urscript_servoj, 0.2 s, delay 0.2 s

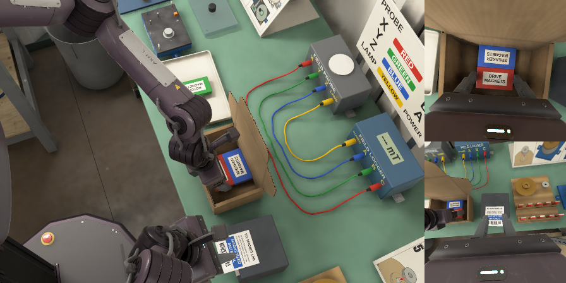R joints 54 59 -81 125 -44 -54 119, 466 -157 202, 60 8 -80, 12 -99 0, 30. L joints 54 21 -90 75 -50 -45 136, 513 64 30, 34 5 -94, 14 -99 0, 84. Torso joints 931. Base. Camera 385 -351 1142, 11 40 -91, 97 -24 1
servoj([0.9339, 1.0373, -1.4132, 2.1746, -0.7719, -0.9352, 2.0835]) # right
rq_move(185) # right
servoj([0.9345, 0.3604, -1.5743, 1.3030, -0.8760, -0.7813, 2.3754]) # left
rq_move(60) # left
set_torso([0.931])
set_base([0.000, 0.000, 0.0000])

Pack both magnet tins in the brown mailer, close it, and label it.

servoj([0.9351, 0.3604, -1.5734, 1.3014, -0.8779, -0.7799, 2.3748]) # left
rq_move(28) # left
